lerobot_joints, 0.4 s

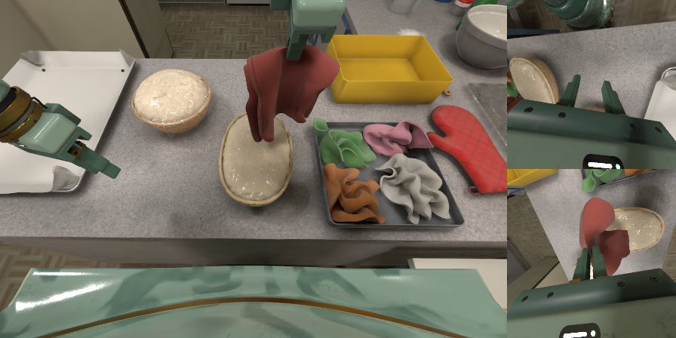R joints 106 24 -76 110 132 -127 38, 445 -61 307, 33 2 -94, -94 -3 -34, 6. L joints 55 79 -45 138 131 -105 72, 309 270 171, 0 -26 -97, 32 92 -25, 40. Torso joints 380. Base. Head 0 60. Camera 119 1 500, 50 0 -87, 0 -100 0
{"right_j1.pos": 106.4, "right_j2.pos": 24.0, "right_j3.pos": -75.7, "right_j4.pos": 109.6, "right_j5.pos": 131.6, "right_j6.pos": -127.0, "right_j7.pos": 37.6, "right_grip.pos": 6, "left_j1.pos": 55.3, "left_j2.pos": 79.0, "left_j3.pos": -44.5, "left_j4.pos": 138.4, "left_j5.pos": 131.2, "left_j6.pos": -104.8, "left_j7.pos": 71.5, "left_grip.pos": 36, "t1.pos": 380.3, "forward.pos": 0.0, "left.pos": 0.0, "turn_left.pos": 0.0, "pan.pos": 0.1, "tilt.pos": 60.1}

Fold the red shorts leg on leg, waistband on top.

{"right_j1.pos": 106.4, "right_j2.pos": 23.9, "right_j3.pos": -75.7, "right_j4.pos": 109.5, "right_j5.pos": 131.6, "right_j6.pos": -127.0, "right_j7.pos": 37.6, "right_grip.pos": 7, "left_j1.pos": 55.2, "left_j2.pos": 79.1, "left_j3.pos": -44.5, "left_j4.pos": 138.4, "left_j5.pos": 131.2, "left_j6.pos": -104.7, "left_j7.pos": 71.3, "left_grip.pos": 36, "t1.pos": 380.4, "forward.pos": 2.0, "left.pos": -6.9, "turn_left.pos": 0.0, "pan.pos": 0.1, "tilt.pos": 60.1}
